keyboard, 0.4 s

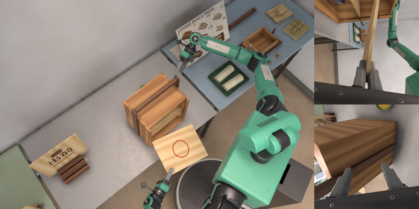R 145 1494 869, -42 64 -64, 42 77 49, 60. L 89 1565 291, 49 9 87, 29 -96 -6, 6. Base. Camera 1765, 1 92 40, 100 -1 0

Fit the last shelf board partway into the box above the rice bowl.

L> d42 r39 w27 k2 q7 l13 x6
